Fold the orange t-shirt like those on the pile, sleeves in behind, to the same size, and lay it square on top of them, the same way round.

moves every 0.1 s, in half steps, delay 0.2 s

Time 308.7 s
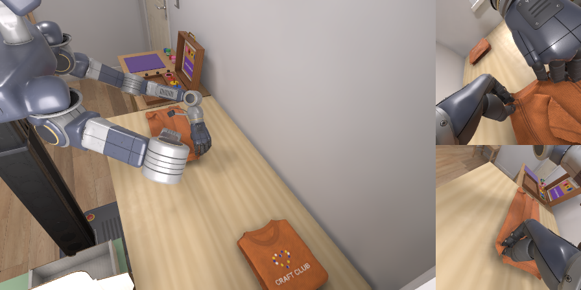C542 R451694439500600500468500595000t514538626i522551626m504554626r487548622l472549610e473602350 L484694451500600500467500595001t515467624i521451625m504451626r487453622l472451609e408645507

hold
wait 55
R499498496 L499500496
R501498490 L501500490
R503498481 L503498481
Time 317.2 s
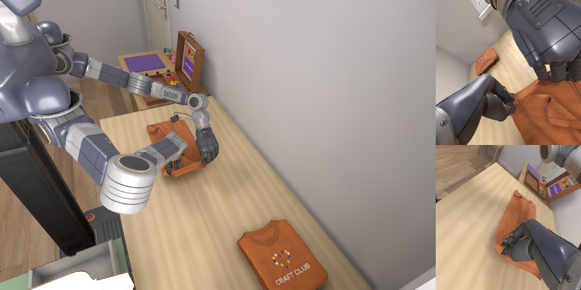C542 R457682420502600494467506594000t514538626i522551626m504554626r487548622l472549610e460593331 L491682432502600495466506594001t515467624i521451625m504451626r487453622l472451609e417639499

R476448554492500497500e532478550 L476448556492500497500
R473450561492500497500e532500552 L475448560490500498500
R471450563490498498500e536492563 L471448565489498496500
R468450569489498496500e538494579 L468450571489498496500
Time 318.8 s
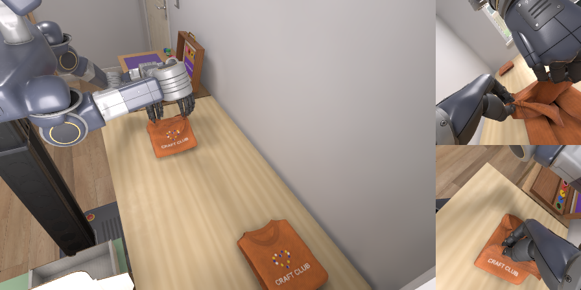C542 R432673480516590459466544583000t514538626i522551626m504554626r487548622l472549610e468588415 L465673493517590459465544583001t515467624i521451625m504451626r487453622l472451609e378655522

R480546543493498495500 L480550543492500497500
R483546537493500497500 L482550539493500497500
R485544533493500497500 L485546535493500497500
R488540526493500497500 L488542526494500499500
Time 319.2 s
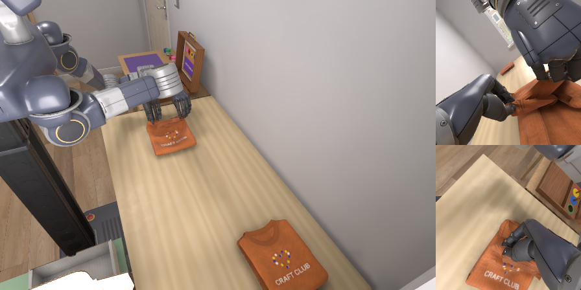C542 R428684490519586453467551580000t514538626i522551626m504554626r487548622l472549610e460597429 L460685504520586453467551580001t515467624i521451625m504451626r487453622l472451609e375656521

R489534522495500497500e468526529 L489536522496500499500
R494520511e480510517 L494522511
hold
L499498496
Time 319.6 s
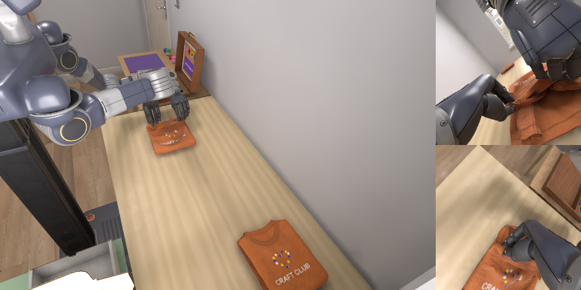C542 R425691495521584449468555577000t514538626i522551626m504554626r487548622l472549610e453603436 L458692509521584449468555577001t515467624i521451625m504451626r487453622l472451609e376656521

hold
hold
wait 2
R499498496 L501498496
hold
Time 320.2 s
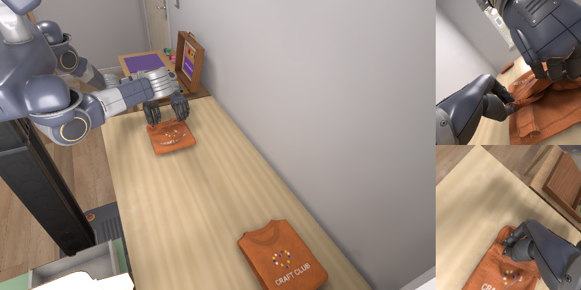C542 R426691495521584450468555578000t514538626i522551626m504554626r487548622l472549610e453602436 L458692509520584450468554578001t515467624i521451625m504451626r487453622l472451609e376656521

hold
R500498498
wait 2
R498500500 L498500500
R498502502498500500500 L496502503498500498500
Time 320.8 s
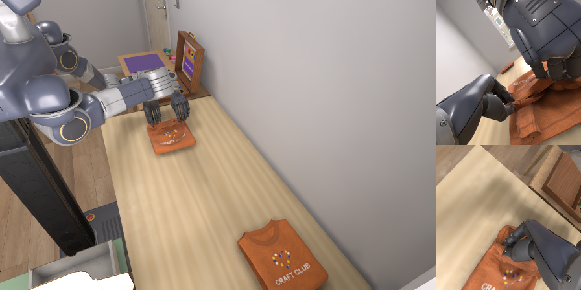C542 R426691495521584450468554578000t514538626i522551626m504554626r487548622l472549610e453602436 L458692508520584450468554578001t515467624i521451625m504451626r487453622l472451609e376656521

R497504505496500499500 L497504505496500499500
R495504507 L495504507496498499500
R495504509496498499500 L495504509496500499500
R495504509496498499500 L495506509496500499500
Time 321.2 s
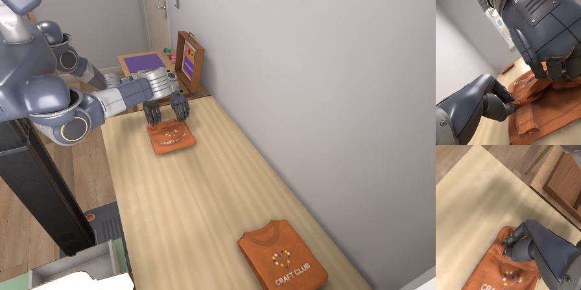C542 R425692496521583448469556576000t514538626i522551626m504554626r487547622l472549610e451604437 L458693510522583448468556576001t515467624i521451625m504451626r487453622l472451609e377655521

R495502505498500498500 L497504505498500498500
R496502503 L496502503
R498500500500500498500 L498500500
L500500498500500500500
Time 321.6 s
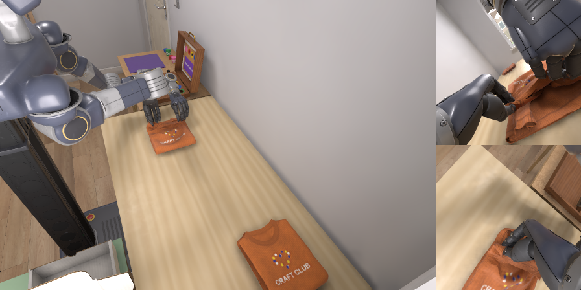C542 R424693498522581446469558575000t514538626i522551626m504554626r487547622l472549610e448605440 L457695512522581446468559575001t515467624i521451625m504451626r487453622l472451609e378655521

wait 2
L498498498
hold
R499500496
hold
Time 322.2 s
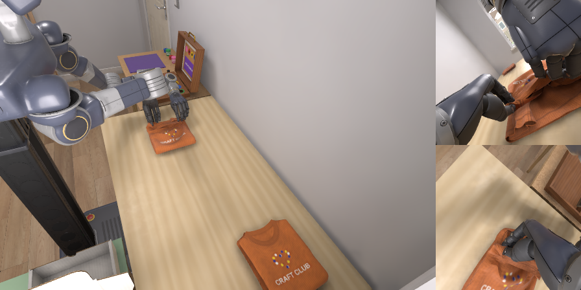C542 R424693498523581446469559575000t514538626i522551626m504554626r487547622l472549610e447605440 L457695512522581446468559575001t515467624i521451625m504451626r487453622l472451609e378655521

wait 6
Rt503520494m500496498 Lt501486495i499509496m501505497r500499500l500499500
Rt502509497i499501500m500502499r500508501l498507501 Lt501493497i500500499m500497499r500492500l499493501
Rt501493498i499513500m500511499r499516501l498519501 Lt500505500i501486501m500486500r499482501l499481501
Rt501484499i500519500m500513500r499522500l500520500 Lt500512501i500481501m500482500r500477500l500479501
Rt501482499i500519498m500513500r501514499l502517499 Lt500514501i500479500m500486499l501487500
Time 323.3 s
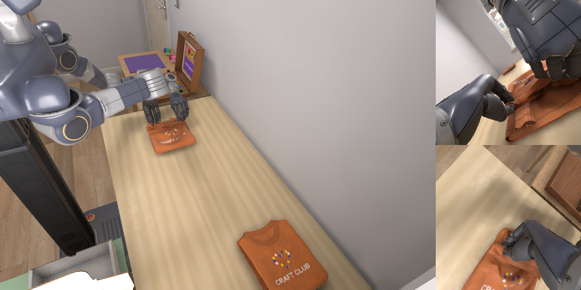C542 R425693498523581446469559575003t514538625i521555627m504558625r487555623l470557611e448605440 L457695512522581446468559575004t515466623i521447625m504446626r487445622l471443610e378655521

Rt500489500i500511499m500509500r501508499l502508499 Lt500508500i500488499m500489499l501493499
Rr501504499l501504499 Lm500494500r501497500l501495499
hold
Rr500502500
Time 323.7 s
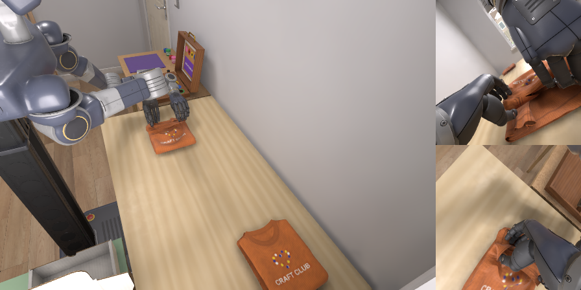C542 R424693498523581446469559575035t515522624i521572625m504571625r487570622l472573610e448605440 L457695512522581446468559575035t515478624i521428625m504429625r487429622l472428610e378655521

Li500501500
R500498498
R500496498 L498496498
R498494500502500502500 L498494500502500500500
R496494503 L496492503504500501500
R497490505504500501500 L495490505504500501500
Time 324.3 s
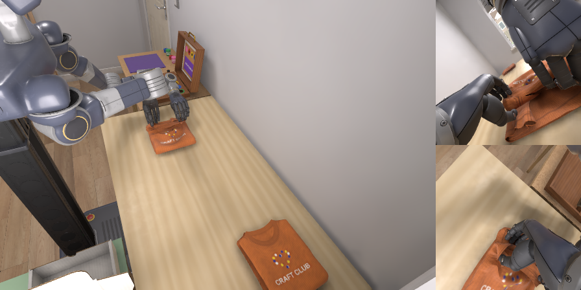C542 R425693498523581446469559575036t515521624i521572625m504572625r487572622l472574609e448605440 L457695512522581446468558575035t515478624i521429625m504428625r488428622l473426609e378655521

R495486507507500503500 L493486507507500503500
R497484507508500503500 L495484507507500503500
R495482507508500503500 L495480507507500503500
R495480507508500503500 L495478507508500503500
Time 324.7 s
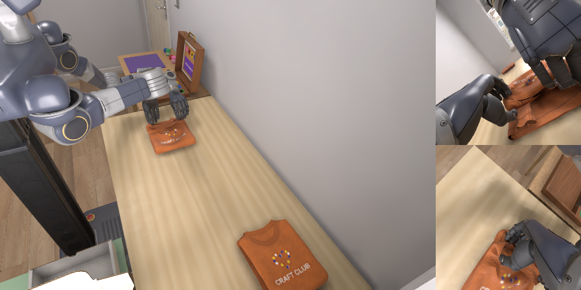C542 R424691500521584449468555577036t515521624i521572625m504572625r487572622l472574609e449604439 L456692514521584449467555577035t515478624i521429625m504428625r488428622l473426609e376654522

R495478505513500504500 L497476505513500504500
R494476503515500508500e524482482 L498472502517500508500
R494472501520500509500 L500470502522500509500e493486519
R496472499524500509500 L500468502522500509500
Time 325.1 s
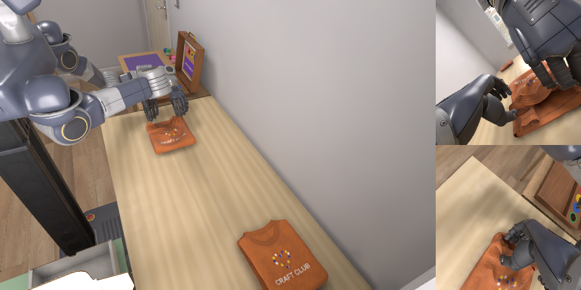C542 R423686502518588457466547581036t515521624i521572625m504572625r487572622l472574609e453601436 L455688516518588456466547581035t515478624i521429625m504428625r488428622l473426609e374654524

R496472499522502509500 L500468502522500509500
R493476497520500509500 L502470500519500507500
R495478497517500508500 L502474500517500506500
R495482497513500504500 L500478500513500506500
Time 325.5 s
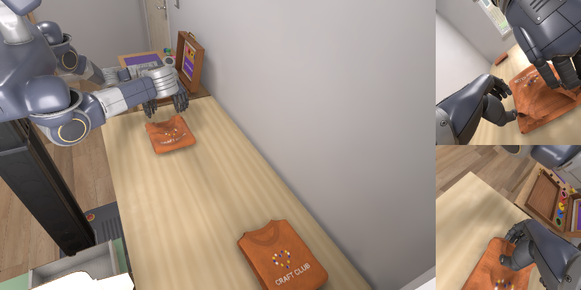C542 R421681503512595471464531588036t515521624i521572625m504572625r487572622l472574609e460598429 L455682517512595472463531588035t515478624i521429625m504428625r488428622l473426609e374650528

R497486496508500503500 L500482500509500505500
R498490498507500503500 L500490498506500501500
hold
L500498498500500500500
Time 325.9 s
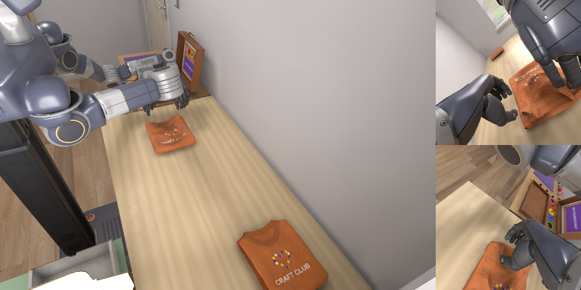C542 R421677503508598480463522590036t515521624i521572625m504572625r487572622l472574609e463597425 L456678518508598480462521590035t515478624i521429625m504428625r488428622l473426609e374648530

hold
hold
R502504498t500496500i500504500m500504500r500504500l500504500 L495502497t500504500i500496500m500496500r500495500l500496500
R504508501 L494506499
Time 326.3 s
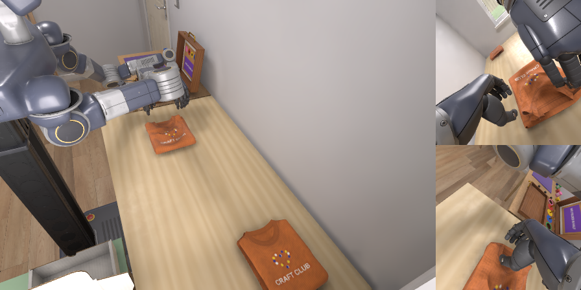C542 R421677503508598481462521590036t515521624i521572625m504572625r487572622l472574609e463597425 L456678518508598481462521590035t515478624i521429625m504428625r488428622l473426609e375648530

R509514505502500502500 L492514501
R511520508504500501500 L488520502
R513528508504500501500 L486526502
R511532508506500501500 L486530504
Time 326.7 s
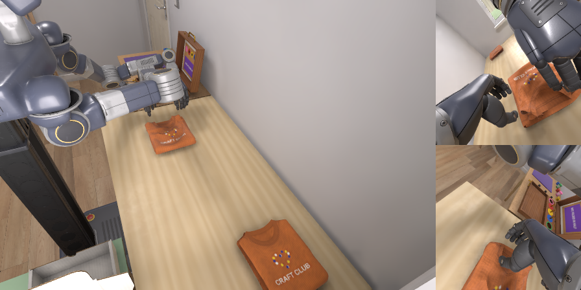C542 R422680505507598482462520590043t514518624i521576625m504576625r487576622l472578609e463600425 L454680519508598481462521590043t515482624i521425625m504424625r488423622l473422609e373649529

R509536507506500501500e500528498 L488532504
R509536505506498501500e498526500 L492534501500498500500
R504536501e498526498 L496532499
R500536498502500502500e496526501 L497532496
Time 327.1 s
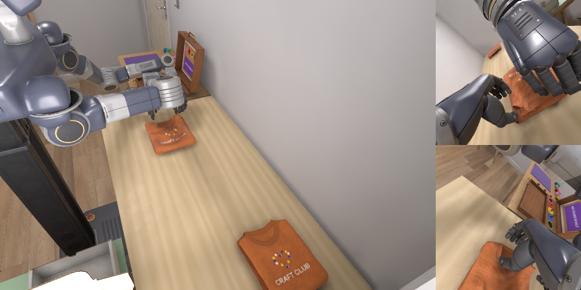C542 R425688507506599485462516591043t514518624i521576625m504576625r487576622l472578609e463606425 L452687520508598480462521590043t515482624i521425625m504424625r488423622l473422609e371652527

R497532496 L499528496
R499528496 L500524498
R500520498 L500518498
R498512498 L500510498
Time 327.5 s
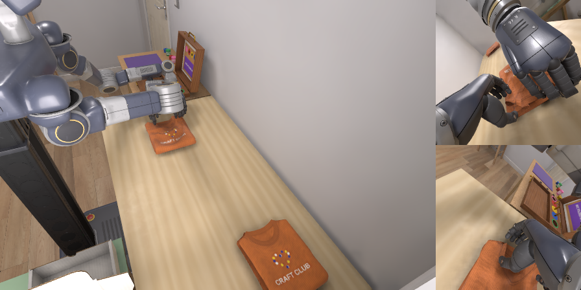C542 R425695507505599487461514591043t514518624i521576625m504576625r487576622l472578609e462611425 L452694520508598480461521590043t515482624i521425625m504424625r488423622l473422609e371653525

hold
hold
hold
R499500496t501506500i500495500m500495500r500495500l500495500 L499500496502500502500t500495500i500504500m500505500r500506500l500504500
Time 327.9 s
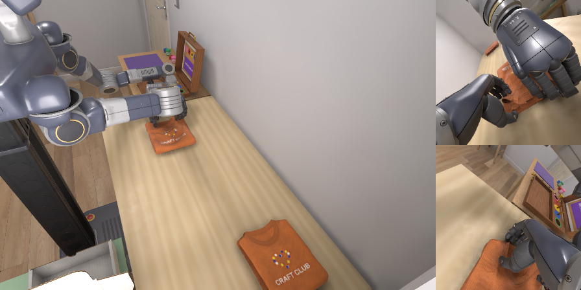C542 R425698507505599487461514591043t514518624i521576625m504576625r487576622l472578609e462612425 L452696520508598481461521590043t515482624i521425625m504424625r488423622l473422609e371653525

R501500496502500500500 L499500494
R501500494t500506500i500495500m500495500r500495500l500495500 L501500494502500502500t500495500i500504500m500505500r500506499l500504500
R499498494502500502500t500504500i500495500m500495500r500495500l500495500 L501500494504500501500t500496500i500504500m500505500r500506499l500504500
R499498496t500504500i500495500m500495500r500495500l500495500 L501500494t500497500m500505500r500505500l500505500
R499500496504500501500t500504500i500495500m500495500r500495500l500495500 L499500492502500500500t500497500i500503500m500505500r500504500l500505500
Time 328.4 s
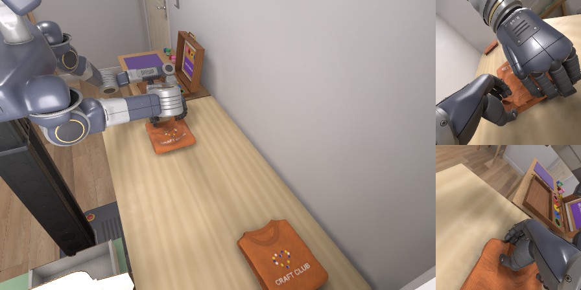C542 R425698507505599488461513591032t515524624i521571625m504570625r487571622l472572609e462612424 L452697519507598482461519590033t515477624i521429625m504430625r488430622l473426609e372653525

R499500496t500504500i500495500m500495500r500495500l500495500 L499500492502500502500t500497500i500504500m500505500r500504500l500505500
R501500494t500504500i500495500m500495500r500495500l500495500 L501500494504500501500t500496500m500505500r500505500l500505500
R501500494502500500500t500505500i500495500m500495500r500495500l501495500 L501498494t500496500i500504500m500505500r500505500l500505500
Rt500505500i500495500m500495500r500495500l501495500 L501500494502500502500t500496500i500504500m500505500r500505500l500505500
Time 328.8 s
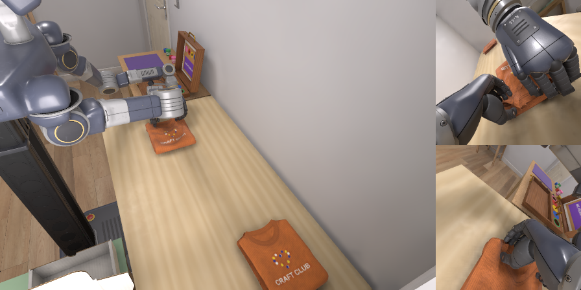C542 R425698507504599490461511591021t515528624i521564625m504564625r487564622l472566609e463613423 L452697518506599484461517590024t515474624i521434625m504436625r488436621l472433609e372654525

R499500496502500502500t500505500i500495500m500495500r500495500l500495500 L501500494502500502500t500496500m500505500r500505500l500506500
R499500496t500505500i500495500m500495500r500494500l500495500 L501500494504500501500t500496500i500504500m500506499r500505500l500506500
R499498496t500505500i500494500m500495500r500494500l500495500 Lt500496500i500504500m500506499r500505500l500506500
R499498496502500500500t500505500i500494500m500495500r500494500l500495500 Lt500496500i500504500m500505500r500505500l500506500
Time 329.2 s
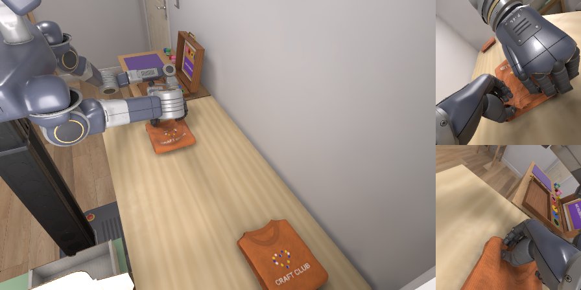C542 R426699506503600491461509592009t515534625i521558626m504558625r487558622l472559609e464613422 L453697518505599486461515591013t515469624i521438625m504442626r488442622l472440609e372654525

Rt500505500i500494500m500495500r500494500l500495500 Lt500496500i500504500m500504500r500505500l500506500
Rt500505500i500494499m500494500r500494500l500495500 Lt500496500i500504500m500505500r500505500l501506500
Rt500506500i500494499m500494500l500495500 Lt500495500i500504500m500505500r500505500l501505500
Rt500507499m500495499 Lt500495500i500504500m500504500
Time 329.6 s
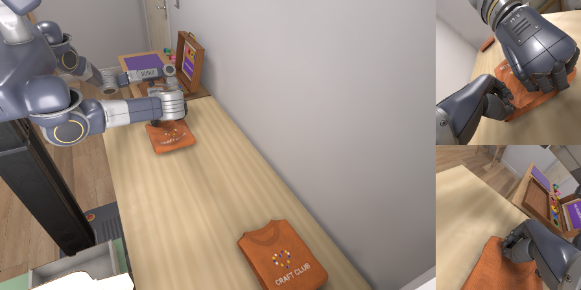C542 R426699506503600492461509592000t515539625i521552626m504552626r487550622l472553609e464613422 L453698518505599487461514591003t515464624i521443625m504449625r488448622l472447610e372654524

Rt500508499 Lt500494500i500505500
Rt500509497i499497499m500495497 Lt500493500i500506500
Rt501514495i499494498m501494497 Li500507499
Rt501520493i499489496m501492496 Lt500494498i500504499
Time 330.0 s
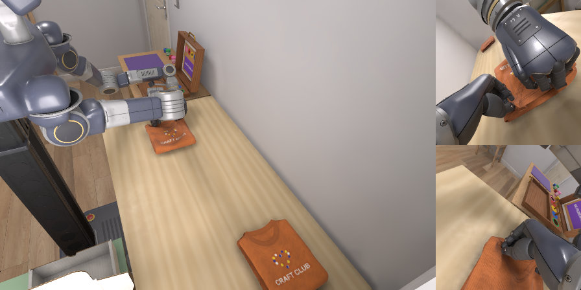C542 R426699506503600492461509592000t515540626i521549625m504550627r487547622l472549609e464613422 L453698518505599487461514591000t515462626i521446626m504451626r488453622l473451610e372654524

Lt500488496i499507498m501505498
Lt501482494i499509497m501506497
Lt501479493i499510496m501507497
hold
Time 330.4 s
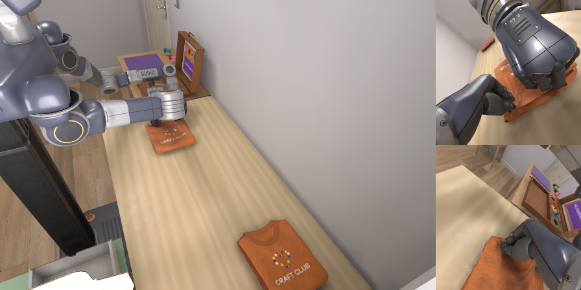C542 R426699506503600492461509592000t515542626i523549625m504550627r487547622l472549609e464613422 L453698518505599487461514591000t515462626i522448626m504451626r488453622l473451610e372654524

Li498510496
Lt501480493
hold
hold
hold
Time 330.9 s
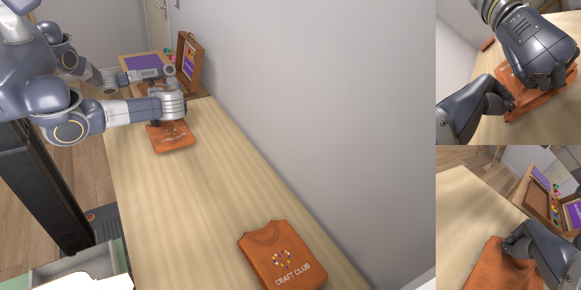C542 R426699506503600492461509592000t515542626i523549625m504550627r487547622l472549609e464613422 L453698518505599487461514591000t515461626i521447626m504451627r488453622l473451610e372654524

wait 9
R498494498498500500500 L498494500498500498500
R498490500498500498500 L498492502
R497488505495500497500 L499488504496500499500
R495486505492500497500 L499484504493500497500
R495484507491500495500 L497484507491500495500e499492510
R495484509489500496500e482482527 L496488511491500495500
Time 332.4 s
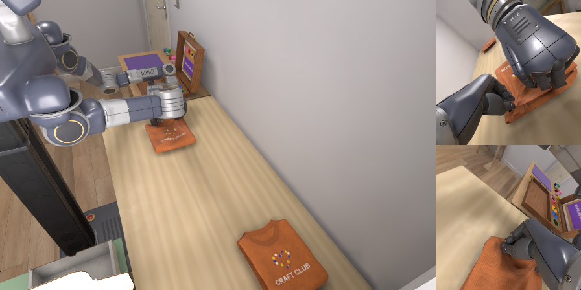C542 R425697507505599489461512591000t515542625i523549625m504550627r487547622l472549609e463612424 L453696518506599484461517590000t515461626i521447626m504451627r488453622l473451610e372653525

R494490511487500496500 L494492513491500495500
R494496511487500494500 L494496513489500496500
R494500511487500494500 L494502513487500496500
R494504511489500494500 L494506513487500494500
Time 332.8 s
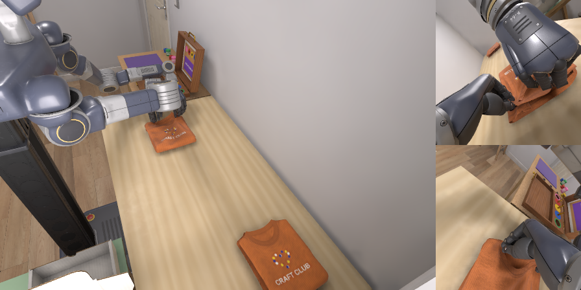C542 R424694509508598480461522590000t515542625i523549625m504550627r487547622l472549609e458609431 L452694521510597477462525589000t515461626i521447626m504451627r488453622l473451610e372652526

R493508509489500496500 L496508511489500496500
R493510507491500495500 L495508509492500497500
R495508505493500497500 L495508507493500497500
R496506503496500499500 L496506503
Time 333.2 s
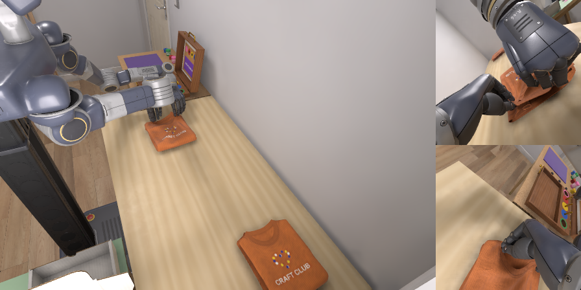C542 R423696511512595471463531587000t515542625i523549625m504550627r487547622l472549609e451610436 L451695524513594468463535586000t515461626i521447626m504451627r488453622l473451610e373651526

L498502500
L500500498500500500500
hold
hold
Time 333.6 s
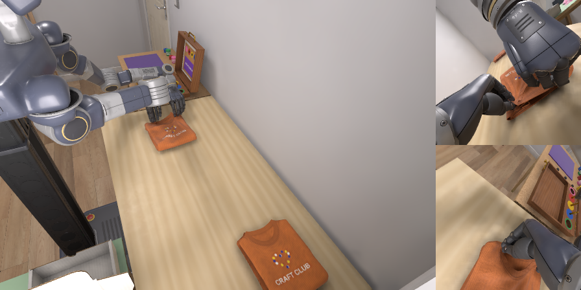C542 R423697512513594468463534586000t515542625i523549625m504550627r487547622l472549609e449611438 L451696525514593466463537585000t515461626i521447626m504451627r488453622l473451610e374651526

L498498498
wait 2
Rt501517494i497491496m501493496l500501500 Lm500506496
Rt500506497i499499499m500502498r499509501l498507502 Lt501491497i500501499m500497499r499492501l498493501
Rt500485500i501516502m500516500r498523502l497519502 Lt500512500i500482502m499478502r499481502l497478502
